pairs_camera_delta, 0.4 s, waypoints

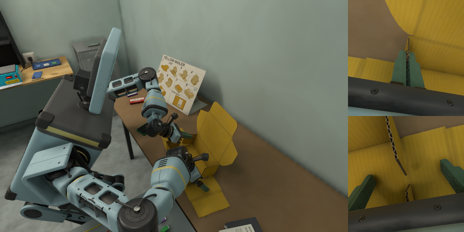R 118 277 916, 49 60 63, 33 55 -77, 110. L 82 106 1071, 82 23 52, 33 55 -77, 3. Base. Camera 783, -3 -81 -59

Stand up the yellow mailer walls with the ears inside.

R: position x=+1 y=+9 z=+5 rotation rx=+0.3 ry=+0.4 rz=-0.1 grip=+1 | L: position x=-19 y=+24 z=+6 rotation rx=-0.6 ry=-0.8 rz=+2.0 grip=-3 | base forward=+0 left=+0 turn_left=+0.0
